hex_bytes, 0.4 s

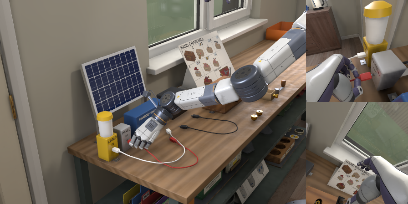R 289 240 1731, 0 100 0, -73 0 68, 96, tips 15 -12 123, 21 106 124, 4 106 125, -13 107 122, -28 104 102. L -99 715 1241, -42 87 25, 52 1 85, 0, tips 17 -36 106, 20 -53 108, 7 -45 65, -10 -42 58, -21 -41 53. Base. Camera 751, -2 39 92, 100 4 0

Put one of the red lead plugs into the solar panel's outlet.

80080080080080080000080080080080080080080080080080080080080080080082F81781F800800800FF18008008007F88167FB800800800800800800800800800800800800
